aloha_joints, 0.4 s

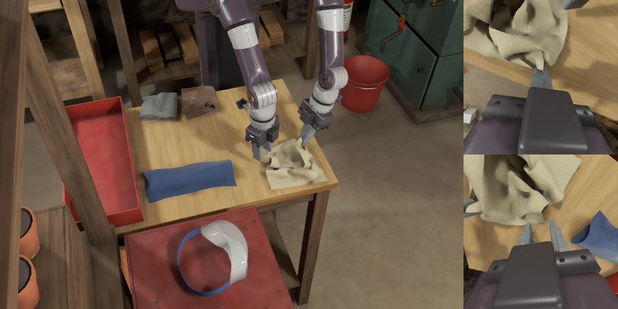R joints -12 89 -10 58 3 44 -27, 576 -71 840, -3 3 -100, 59 -81 -4, 36. L joints -7 72 19 56 31 33 -92, 553 67 830, 3 -29 -96, -95 -30 6, 2. Torso joints 816. Base. Camera 1491 -366 1874, -66 15 -74, 24 97 -3
[-0.117, 1.253, 0.327, 0.982, 0.547, 0.580, -1.601, 0.02, -0.208, 1.553, -0.181, 1.020, 0.057, 0.768, -0.465, 0.39, 0.816, 0.000, 0.000, 0.000]

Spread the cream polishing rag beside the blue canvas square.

[-0.107, 1.242, 0.341, 0.984, 0.586, 0.584, -1.656, 0.00, -0.217, 1.558, -0.180, 1.014, 0.048, 0.766, -0.434, 0.39, 0.816, 0.000, 0.000, 0.000]
